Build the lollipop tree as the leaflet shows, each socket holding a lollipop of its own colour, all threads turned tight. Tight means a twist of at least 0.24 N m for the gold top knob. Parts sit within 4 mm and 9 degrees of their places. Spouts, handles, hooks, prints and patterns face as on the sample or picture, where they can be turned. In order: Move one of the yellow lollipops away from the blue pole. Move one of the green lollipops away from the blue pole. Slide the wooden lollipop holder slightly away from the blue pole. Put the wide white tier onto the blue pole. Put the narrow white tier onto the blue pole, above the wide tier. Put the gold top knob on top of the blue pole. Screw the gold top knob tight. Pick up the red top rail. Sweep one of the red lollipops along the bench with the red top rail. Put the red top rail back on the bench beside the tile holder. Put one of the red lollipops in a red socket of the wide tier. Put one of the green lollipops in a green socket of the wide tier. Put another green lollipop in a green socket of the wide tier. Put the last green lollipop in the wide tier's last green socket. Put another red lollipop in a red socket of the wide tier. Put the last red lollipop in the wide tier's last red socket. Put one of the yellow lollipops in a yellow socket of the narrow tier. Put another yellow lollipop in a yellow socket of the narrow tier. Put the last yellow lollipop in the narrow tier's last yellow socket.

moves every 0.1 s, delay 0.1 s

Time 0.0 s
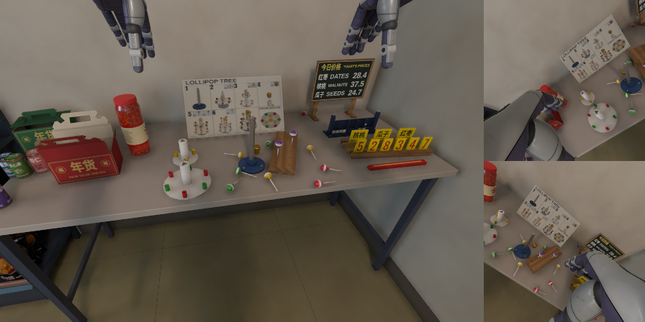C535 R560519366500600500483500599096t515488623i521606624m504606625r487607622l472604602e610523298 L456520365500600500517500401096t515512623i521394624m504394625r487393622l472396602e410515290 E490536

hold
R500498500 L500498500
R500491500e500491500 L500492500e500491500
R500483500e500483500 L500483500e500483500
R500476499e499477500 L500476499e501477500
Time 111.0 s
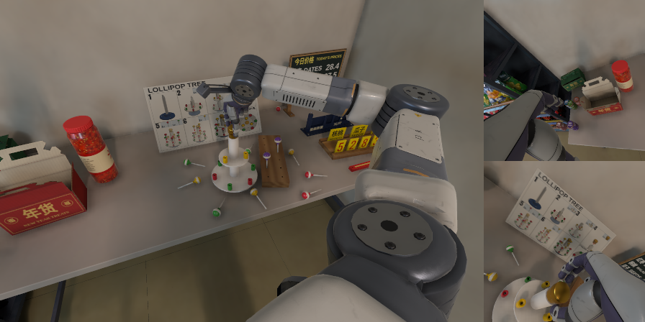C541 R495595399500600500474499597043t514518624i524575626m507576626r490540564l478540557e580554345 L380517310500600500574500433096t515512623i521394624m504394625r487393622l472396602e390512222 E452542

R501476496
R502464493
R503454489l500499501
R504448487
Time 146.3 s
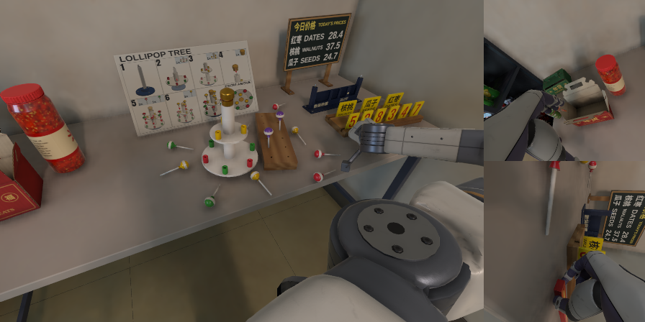C541 R607613401573562529463500593009t515531624i516566625m507545563r490543556l478542551e615543299 L380518310500600500574500433096t515512623i521394624m504394625r487393622l472396602e390512222 E452542

Rt500492500i499505500m500500506r500499505l500499504
Ri500499500m500500506r500499503l500499503
R501499500m499500505r500501504l501499505
Rt500501500m499500504r500501504
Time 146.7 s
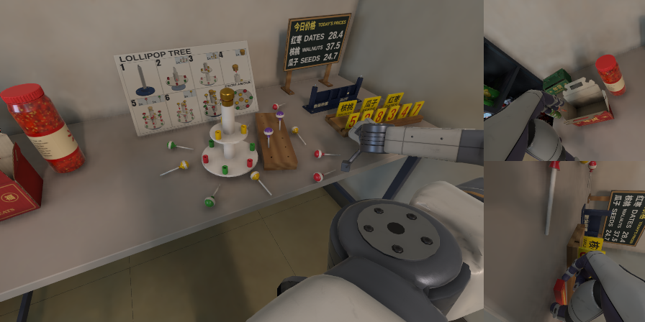C541 R607613401573562529463500593024t515520624i515574625m507544570r490541560l478540555e615543299 L380518310500600500574500433096t515512623i521394624m504394625r487393622l472396602e390512222 E452542

R500496500r500501503l501500504
R499493500r500500502
R500489500r500499501l500500501
R500486500r500499501
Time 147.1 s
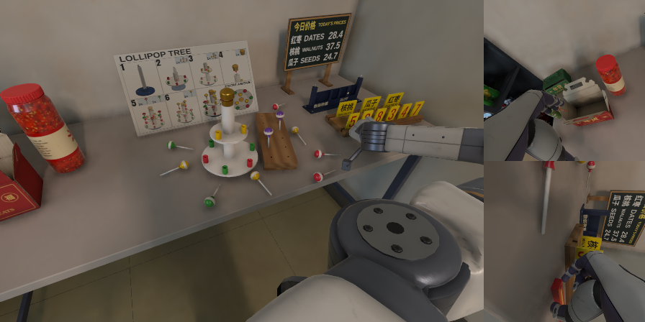C541 R607611401573562529463500593022t515521624i516573625m506544574r490542565l479539559e615543299 L380518310500600500574500433096t515512623i521394624m504394625r487393622l472396602e390512222 E452542

R500487500r500499501
hold
hold
hold
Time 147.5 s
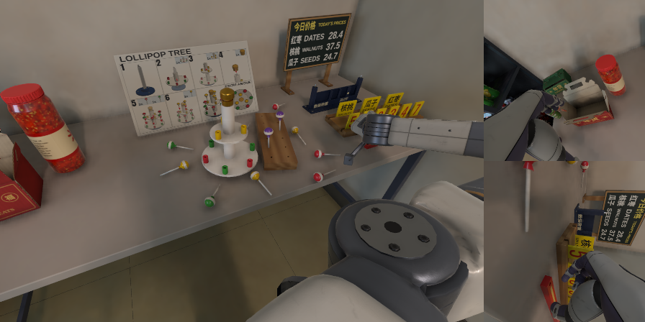C541 R607607401573562529463500593022t515521624i516573625m506544574r490540566l479539560e615541297 L380518310500600500574500433096t515512623i521394624m504394625r487393622l472396602e390512222 E452542

hold
hold
R500497500 L500498500
R500491500e500494499 L500491500e501492501
R500483500e500485499 L500482500e501483501
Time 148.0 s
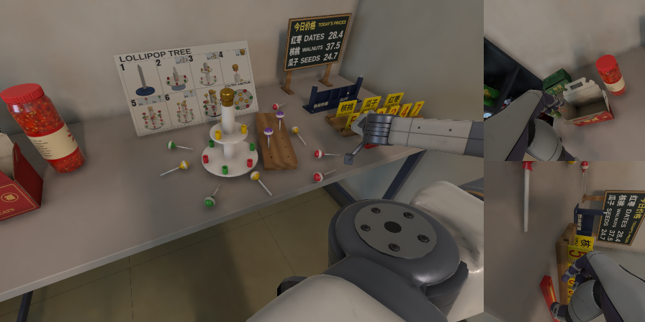C541 R607606401573562529463500593022t515521624i516573625m506544574r490540566l479539560e615541297 L380518310500600500574500433096t515512623i521394624m504394625r487393622l472396602e390512222 E452542

R500475500e500478499 L501475500e501477501
R500473500e500476499 L500473500e502475501
R500475500e500477499 L500476500e501477501
R500480500e500479501 L500480500e499479499
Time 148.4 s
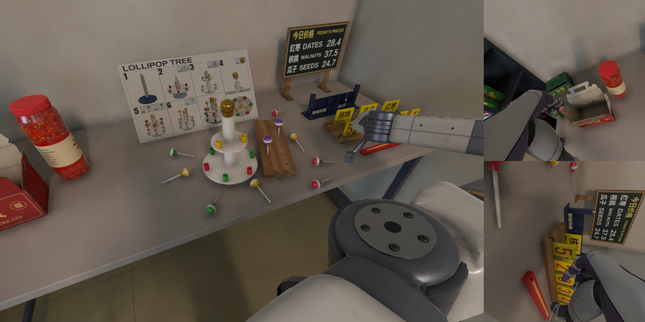C541 R607605401573562529463500593022t515521624i516573625m506544574r490540566l479539560e615541297 L380516310500600500574500433096t515512623i521394624m504394625r487393622l472396602e391512223 E452542

R500487500e500483502 L500487500e497484498
hold
hold
hold
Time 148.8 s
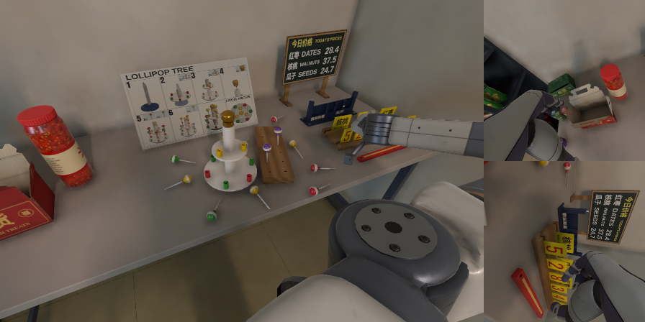C541 R607607401573562529463500593022t515521624i516573625m506544574r490540566l479539560e615541297 L380518310500600500574500433096t515512623i521394624m504394625r487393622l472396602e390512222 E452542

hold
hold
R493494505t500499500
R485488512500499500500
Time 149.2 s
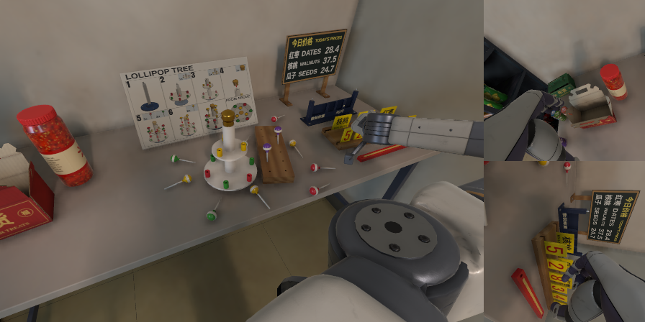C541 R607606401573562529463500593022t515521624i516573625m506544574r490540566l479539560e615541297 L380517310500600500574500433096t515512623i521394624m504394625r487393622l472396602e390512222 E452542

R474484519499496500500
R468483524498493501500
R462486528498488503500
R459490532497484504500
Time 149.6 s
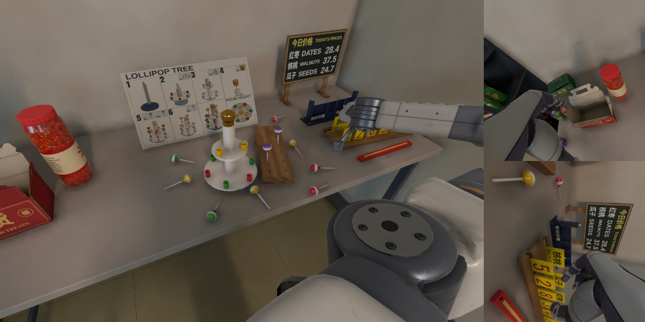C541 R596600409570563533457501590023t515520624i516573625m506544574r490540566l479539560e613540304 L380517310500600500574500433096t515512623i521394624m504394625r487393622l472396602e390512222 E452542

R456494533497482504500e488504526
R455496534497482504500e487507527
R455497534497482503500
R457499533497483503500
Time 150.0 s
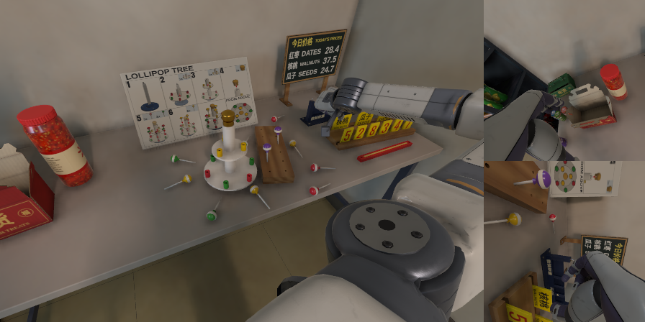C541 R577598424556569546436502576023t515520624i516573625m506544574r490540566l479539560e608541314 L380518310500600500574500433096t515512623i521394624m504394625r487393622l472396602e390512222 E452542

R457501533497483503500
R456501534498482503500
R457503534498481502500
R457506534498481502500
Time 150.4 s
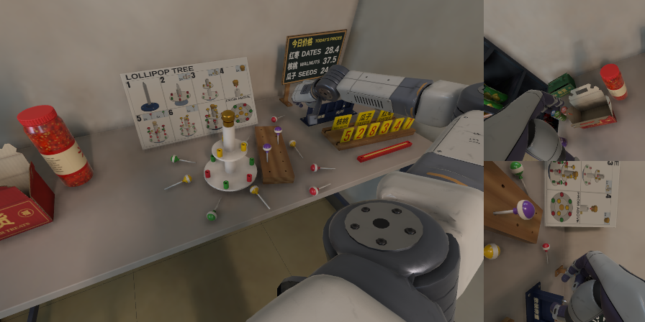C541 R559598438541573555418502558023t515520624i516573625m506544574r490540566l479539560e600545327 L380518310500600500574500433096t515512623i521394624m504394625r487393622l472396602e390512222 E452542

R457511533498482502500
R460517531498482502500
R466527528499483502500
R475533524499486501500
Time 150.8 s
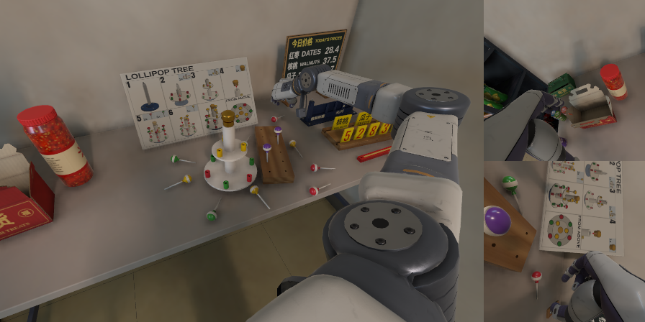C541 R541604452523576561406501535023t515520624i516573625m506544574r490540566l479539560e586553341 L380518310500600500574500433096t515512623i521394624m504394625r487393622l472396602e390512222 E452542

R487532517500492500500
R496526511
R501515506
R501505502
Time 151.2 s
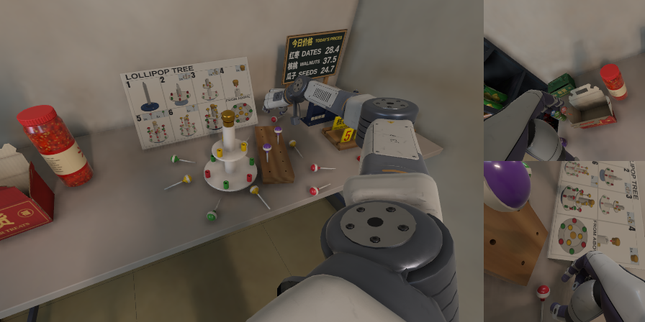C541 R536617459517576562403501525023t515520624i516573625m506544574r490540566l479539560e573561348 L380518310500600500574500433096t515512623i521394624m504394625r487393622l472396602e390512222 E452542

hold
hold
R501508503
R502517506
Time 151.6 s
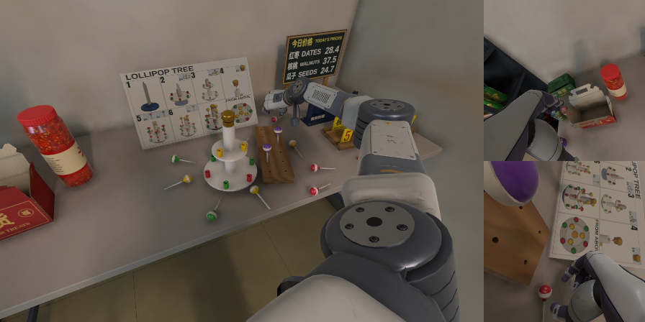C541 R536617459517576563403501526023t515520624i516573625m506544574r490540566l479539560e572562349 L380518310500600500574500433096t515512623i521394624m504394625r487393622l472396602e390512222 E452542

R501521507
R501518507
R501514505
R500510503
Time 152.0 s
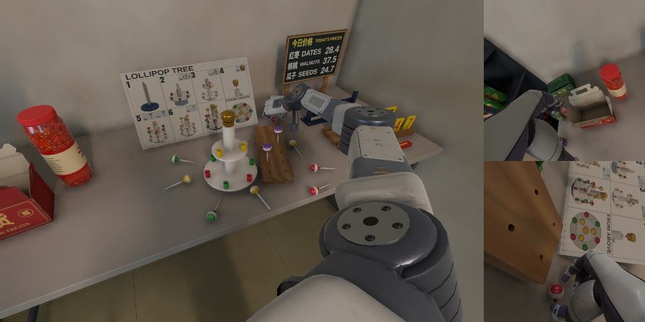C541 R536625462517576562403501526023t515520624i516573625m506544574r490540566l479539560e567567350 L380518310500600500574500433096t515512623i521394624m504394625r487393622l472396602e390512222 E452542

hold
R500502501
hold
R500500500
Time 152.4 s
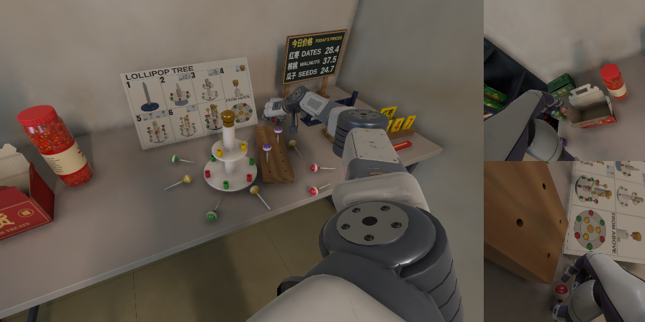C541 R537627463517576562403501526023t515520624i516573625m506544574r490540566l479539560e564569351 L380518310500600500574500433096t515512623i521394624m504394625r487393622l472396602e390512222 E452542

Rt500505500i500496500
hold
Rt500505500i500495500
Rt499504500i499495500
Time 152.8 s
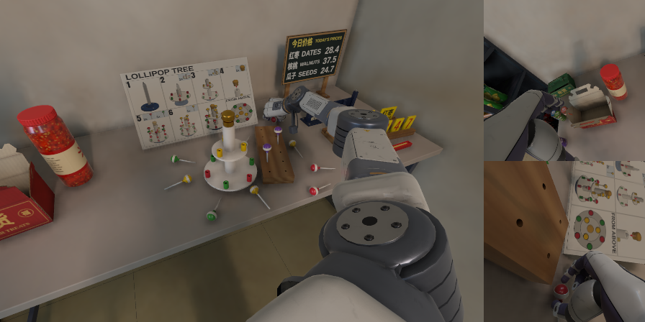C541 R536627463517576562403501526017t515524624i516570625m506544574r490540566l479539560e564569351 L380518310500600500574500433096t515512623i521394624m504394625r487393622l472396602e390512222 E452542

Rt499504500i499495500
Rt500504500i500495500
Rt500501500i500498500
Rt501505499i501494499r500500499l500500499
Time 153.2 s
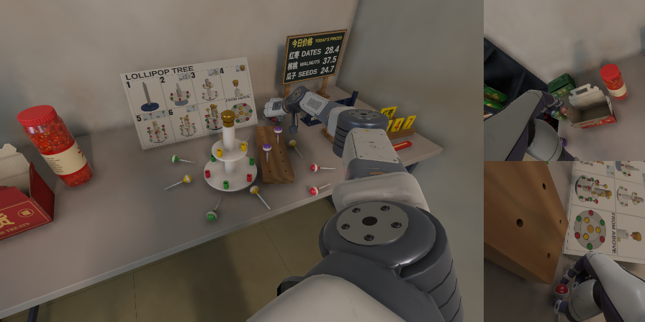C541 R537627463517576562403501526012t515527625i515566626m506544574r490540566l479539560e564569351 L380518310500600500574500433096t515512623i521394624m504394625r487393622l472396602e390512222 E452542

Rt501509497i501491497m500500497r500500497l501500497
hold
R500498500t500510498i501490498m500500497r500500497l501501497
R500490499499500501500m500500497r500500497
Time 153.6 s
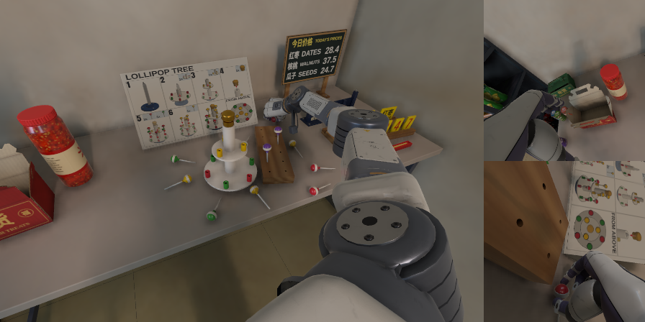C541 R537627463517576562403501526011t515528624i515565625m506544571r490540563l479539557e564569351 L380518310500600500574500433096t515512623i521394624m504394625r487393622l472396602e390512222 E452542

R499481497498500502500m500500497r500500497l500500498e509486500
R495475490494498504500m500500497r500500497l500500498
R490475483489497507500
R487477478486497508500m500500497r500501497l500501498
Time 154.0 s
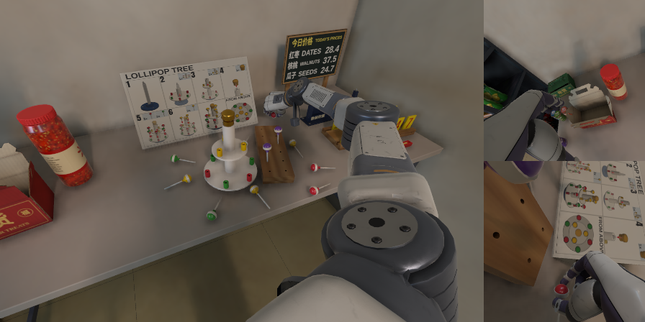C541 R535619460513580558403498524011t515528625i515565626m506544567r490540560l479540554e567564351 L380517310500600500574500433096t515512623i521394624m504394625r487393622l472396602e390512222 E452542

R486481476484497509500
R484483475484496510500m500500497l500501498
R484484475484496510500m500501498r499501499
R483485474484496510500
